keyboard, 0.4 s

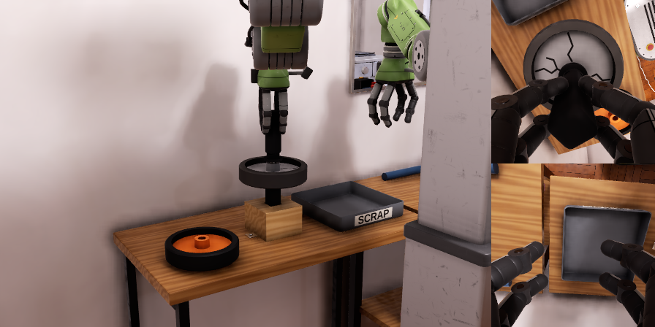R 356 294 1419, 0 100 0, -82 0 -58, 53, tips 18 -35 146, 18 34 146, -18 34 146, -18 -34 146. L 57 288 1317, 0 100 0, 10 0 -99, 9, tips 20 12 146, 18 -12 146, -18 -12 147, -18 10 146. Base. Camera 1274, 0 27 96, 100 2 0

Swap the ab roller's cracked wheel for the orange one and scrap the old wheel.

L> s1 e18 z21 thumb -1 12 0 index 0 -14 0 middle 0 -13 0 ring 0 16 0
